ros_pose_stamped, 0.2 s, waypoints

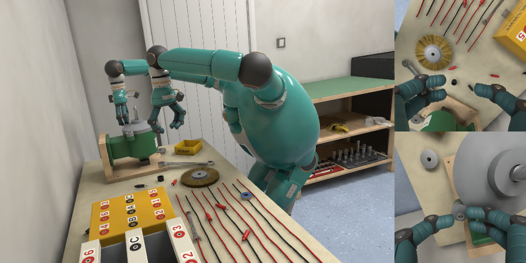R 610 -66 986, -2 3 -100, 21 98 3, 17, tips 0 -17 130, 12 15 130, -12 19 132. L 488 276 1019, 1 0 -100, 86 51 0, 38, tips 0 28 129, 12 -27 130, -12 -27 130. Base. Camera 631 1170 1282, -25 -92 -29, -95 29 -12
right_pose: {position: {x: 0.6101, y: -0.0659, z: 0.9858}, orientation: {x: -0.108, y: -0.994, z: -0.016, w: 0.014}}
right_gripper: {position: 0.0170}
right_thumb: {thumb_x: 0.0000, thumb_y: -0.0170, thumb_z: 0.1298}
right_index: {index_x: 0.0115, index_y: 0.0151, index_z: 0.1299}
right_middle: {middle_x: -0.0115, middle_y: 0.0191, middle_z: 0.1323}
left_pose: {position: {x: 0.4878, y: 0.2762, z: 1.0187}, orientation: {x: 0.497, y: 0.868, z: 0.001, w: 0.004}}
left_gripper: {position: 0.0379}
left_thumb: {thumb_x: 0.0000, thumb_y: 0.0280, thumb_z: 0.1294}
left_index: {index_x: 0.0115, index_y: -0.0273, index_z: 0.1303}
left_middle: {middle_x: -0.0115, middle_y: -0.0266, middle_z: 0.1303}
base: {forward: 0.0000, left: 0.0000, turn_left: 0.000}

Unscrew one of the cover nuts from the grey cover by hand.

right_pose: {position: {x: 0.6101, y: -0.0681, z: 0.9848}, orientation: {x: -0.304, y: -0.953, z: -0.006, w: 0.006}}
right_gripper: {position: 0.0159}
right_thumb: {thumb_x: 0.0000, thumb_y: -0.0169, thumb_z: 0.1298}
right_index: {index_x: 0.0115, index_y: 0.0162, index_z: 0.1307}
right_middle: {middle_x: -0.0115, middle_y: 0.0157, middle_z: 0.1302}
left_pose: {position: {x: 0.4882, y: 0.2762, z: 1.0186}, orientation: {x: 0.497, y: 0.868, z: 0.001, w: 0.004}}
left_index: {index_x: 0.0115, index_y: -0.0274, index_z: 0.1302}
left_middle: {middle_x: -0.0115, middle_y: -0.0267, middle_z: 0.1303}
base: {forward: 0.0000, left: -0.0001, turn_left: 0.000}
